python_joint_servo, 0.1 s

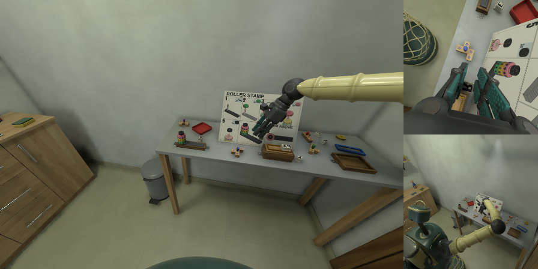R joints 141 49 39 106 -44 -60 -53, 712 -244 936, 4 37 -93, 100 -10 0, 24. Torso joints 452. Camera 138 5 1317, 81 5 -58, 6 -100 0
arm.servo_j([2.463, 0.852, 0.672, 1.856, -0.766, -1.043, -0.918])
arm.gripper.move(0.024)
torso.move(0.452)

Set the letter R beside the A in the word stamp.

arm.servo_j([2.508, 0.933, 0.628, 1.862, -0.801, -1.096, -0.934])
arm.gripper.move(0.016)
